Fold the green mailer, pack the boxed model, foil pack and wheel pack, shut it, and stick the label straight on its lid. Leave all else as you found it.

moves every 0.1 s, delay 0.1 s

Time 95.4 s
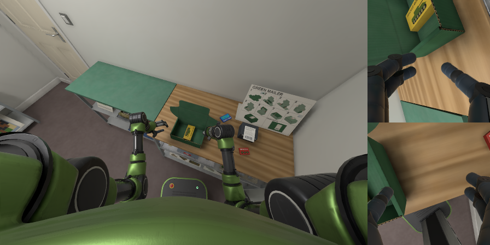C560 R554691329529595507582479447109t500437646i512562647m488562647e559653232 L467695354568566532445575464036t500527645i512474646m488474647e447654257

R512499492502459474500
R509500495499455473500
R508501502497454474500
R509501509496455474500
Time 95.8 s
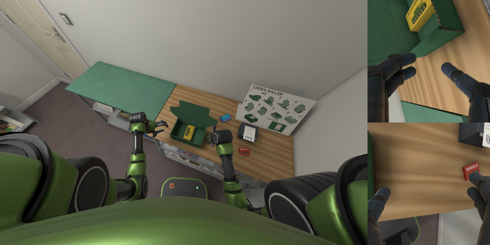C560 R560691327549582529587452490115t500434646i512565647m488565647e561652225 L467695354568566532445575464036t500527645i512474646m488474647e447654257

R513502517497456475500
R516502522499456475500
R521502528501455475500
R524502532503455474500
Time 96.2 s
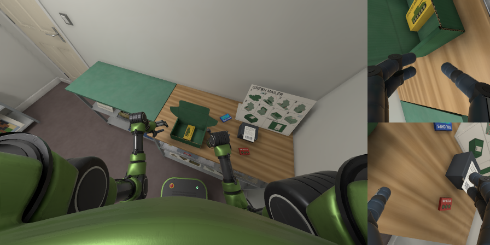C560 R564691332551570550567431528115t500434646i512565647m488565647e561652225 L467695354568566532445575464036t500527645i512474646m488474647e447654257

R527503536505455473500
R529504538506455472500
R530503540503456471500
R530502540497457470500
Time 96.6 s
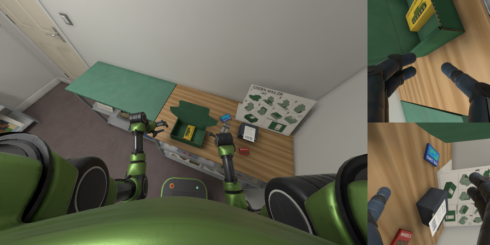C560 R572692345536553577521416549115t500434646i512565647m488565647e559652225 L467695354568566532445575464036t500527645i512474646m488474647e447654257

R529502540489458470500
R528502538483459471500
R525502536477458472500
R523503534472456474500
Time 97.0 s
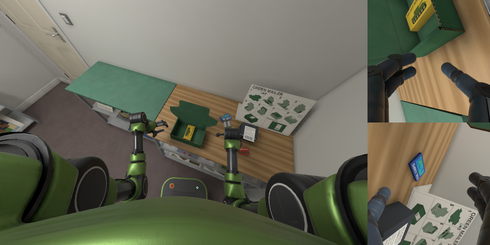C560 R581693359511553584465423553115t500434646i512565647m488565647e557654236 L467695354568566532445575464036t500527645i512474646m488474647e447654257

R520506534467454476500
R518509535463453478500
R515512536462452479500
R512514537462451481500
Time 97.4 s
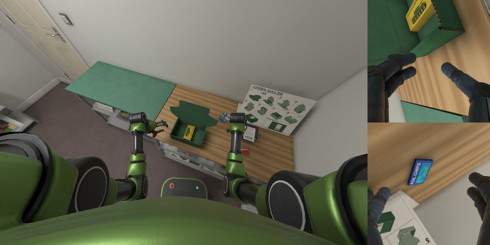C560 R588696370491580560420458543115t500434646i512565647m488565647e562652260 L467695354568566532445575464036t500527645i512474646m488474647e447654257

R510517536467450481500
R508519535472449482500
R507521534480448482500
R506521531487450484500
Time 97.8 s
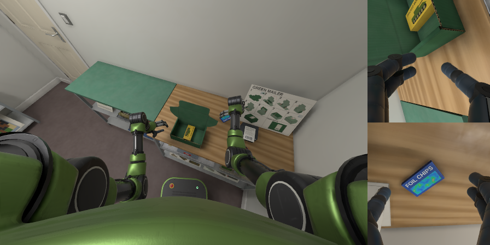C560 R593704383490599511401491492115t500434646i512565647m488565647e566639292 L467695353568566532445575464036t500527645i512474646m488474647e447654256

R504515521493464489500
R502508510498480494500
hold
hold
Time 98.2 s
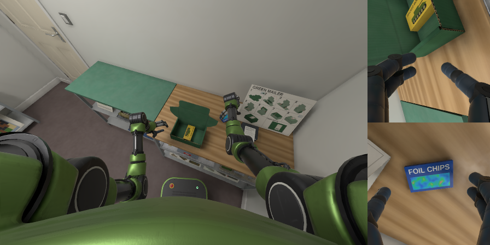C560 R594709390499600499410499456115t500434646i512565647m488565647e566635298 L467695353568566532445575464036t500527645i512474646m488474647e447654256

hold
hold
hold
R499513499t500501500
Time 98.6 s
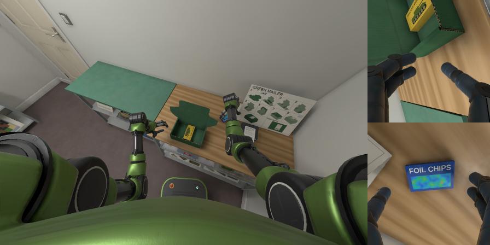C560 R594709390500600500411500454115t500434646i512565647m488565647e566636298 L467695353568566532445575464036t500527645i512474646m488474647e447654256

R498526498500500500500t500505501i500497501m500497501
R498532497t500504500i500496500m500496500
R498527498
R499516499t500499499i500502499m500502499
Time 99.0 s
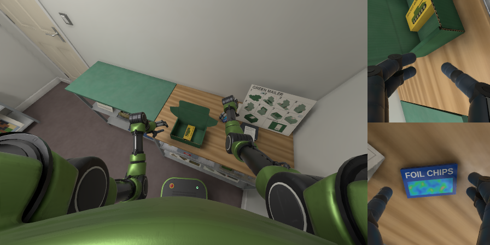C560 R594716390500600500411500454109t500437646i512563647m488563647e566634300 L467695353568566532445575464036t500527645i512474646m488474647e447654256

R499507499t500504500i500499500m500498500
Rt500501500i500499500m500499500
Rt500504501i500497501m500497501
Rt500507501i500493501m500493501
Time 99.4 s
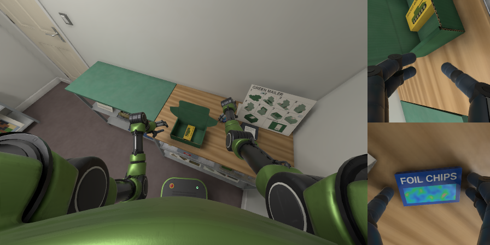C560 R594720390500600500411500454106t500439646i512562647m488562647e567633302 L467695353568566532445575464036t500527645i512474646m488474647e447654256

R500499499t500512501i500490501m500490501
R501492499
R500484498t500509500i500491500m500491500
R500476499t500508500i500492500m500492500
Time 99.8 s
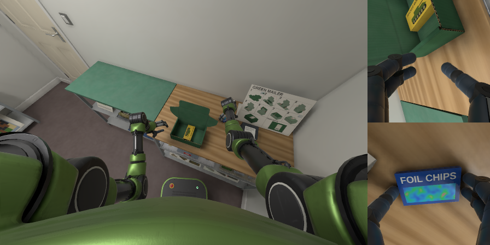C560 R594719390500600500411500454089t500448647i512555648m488555648e567633302 L467695353568566532445575464036t500527645i512474646m488474647e447654256

R500475498t500508500i500492500m500492500
R500482498t500509499i500492500m500492500
Rm500492500
R500496499t500510499i500492500m500491500
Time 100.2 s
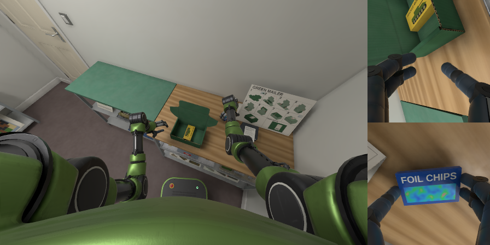C560 R594712390500600500411500454085t500450646i512552647m488552647e566636298 L467695353568566532445575464036t500527645i512474646m488474647e447654256

hold
Rm500492500
hold
R498491490500499500500
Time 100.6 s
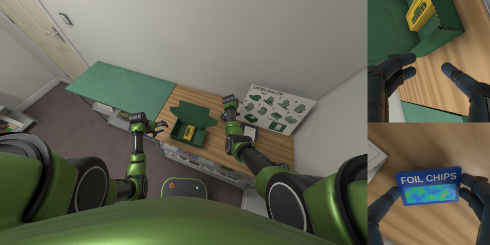C560 R594711390500600500411500454085t500450645i512552647m488552647e566636298 L467695353568566532445575464036t500527645i512474646m488474647e447654256

R494477473
R489465456500497500500
R484458444500497499500
R479459438499496499500
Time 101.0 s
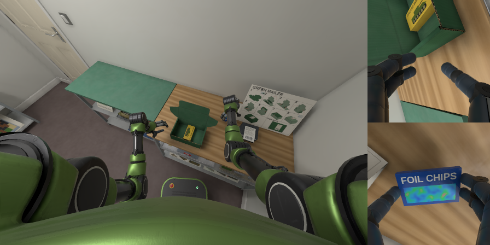C560 R592706383500600500412500453085t500450645i512552647m488552647e564642289 L467695353568566532445575464036t500527645i512474646m488474647e447654255

R473468436499496499500
R467478435499496500500
R459486430499496500500
R453491425499497500500
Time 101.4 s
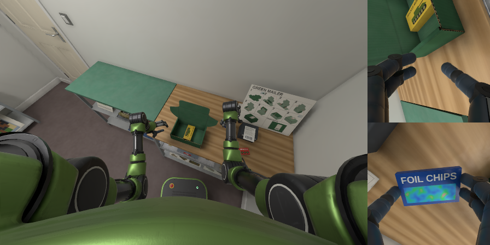C560 R584694363501600501414501449085t500450645i512552647m488552647e560651268 L467695353568566532445575464036t500527645i512474646m488474647e447654256

R450493422499497500500
R452495426499497500500
R460497439499496501500
R466498457499496501500
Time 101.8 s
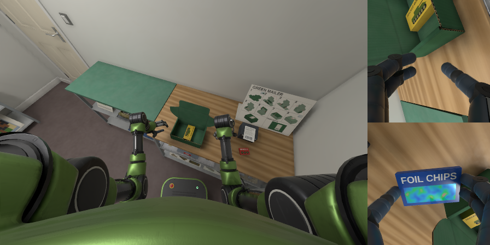C560 R566691335502600501417502445085t500450645i512552647m488552647e559654239 L467695354568566532445575464036t500527645i512474646m488474647e448654257

R463500482499497501500
R452501506499497501500
R434502528499497501500
R419502542500496501500
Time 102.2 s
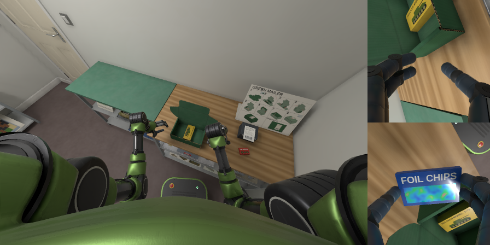C560 R551691330501600500419501442085t500450645i512552647m488552647e559654241 L467695354568566532445575464036t500527645i512474646m488474647e447654257

R411503549
R413505548500497501500
R430508539500497501500
R451515527500497502500
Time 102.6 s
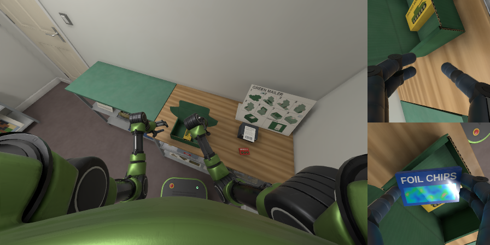C560 R526693344501600500421501439085t500450645i512552647m488552647e550653258 L467695354568566532445575464036t500527645i512474646m488474647e448654256

R474529514
R490540505
R499541500
R501534499
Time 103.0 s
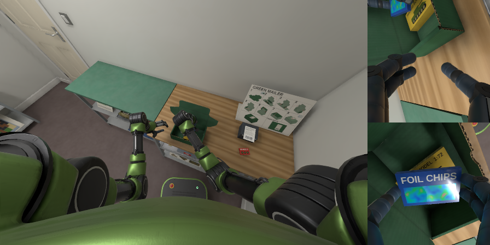C560 R513703352500600499422500437085t500450645i512552647m488552647e544650267 L468695353568566532445575464036t500527645i512474646m488474647e448654256

R501524499
R500515499
R500508500
Rt500507500i500494500m500494500
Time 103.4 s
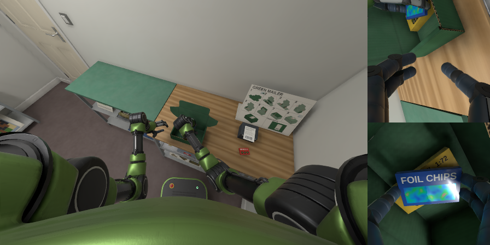C560 R513711352500600500422500437085t500450645i512552647m488552647e544650267 L467695353568566532445575464036t500527645i512474646m488474647e448654256

Rt500502500i500498500m500498500
R501501499t500499500i500501500m500501500
Rt500498500i500502500m500502500
Rt500497500i500504500m500504500
Rt500495500i500505500m500505500
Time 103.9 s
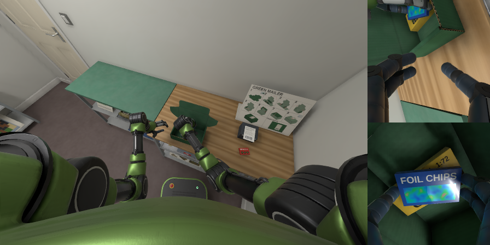C560 R513712352499600500422499437089t500448645i512553647m488554647e544650267 L467695354568566532445575464036t500527645i512474646m488474647e448654256

Rt500490500i500509500m500506500
Rt500490500i500510500m500503500
Rt500495500i500510500
Ri500501500
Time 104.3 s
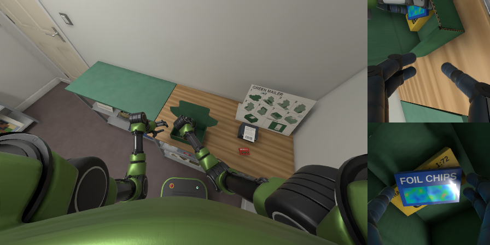C560 R513712352500600500422500437106t500438645i512563647m488559647e544650267 L467695354568566532445575464036t500527645i512474646m488474647e448654256

Ri500496500
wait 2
Rt500502500i500499500
Rt500506501i500497501m500497501
Rt500508501i500496501m500495501
Rt500506501
R500493499t500503500m500498499
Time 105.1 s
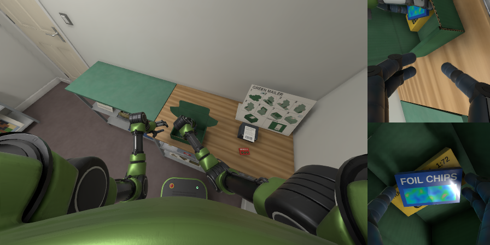C560 R513712352500600500422500437097t500443646i512558647m488555648e544650267 L467695354568566532445575464036t500527645i512474646m488474647e448654256

R500484499t500498500i500500499m500502499
R500470499t500495499i500503499m500506499
R501458499t500494499i500504499
R502444499501506508500
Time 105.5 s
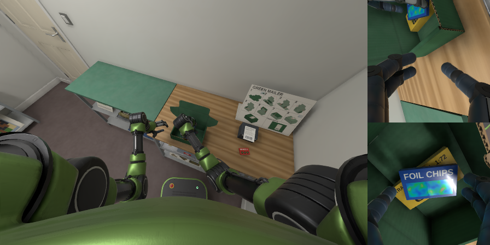C560 R513706352500600500422500437100t500441646i512559647m488558647e544650266 L467695353568566532445575464036t500527645i512474646m488474647e448654256

R503432499501517521500
R516441495499527530500
R535464491496533533500t500499500
R562487485494540532500
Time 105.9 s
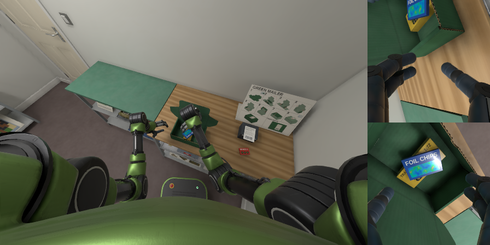C560 R517685351472596504412476459105t500438645i512561646m488560647e549651265 L468695353568565532445575464036t500527645i512474646m488474647e448654256

R586499479492546529500
R592503476492549528500
R583505477493548527500
R549517488494543528500
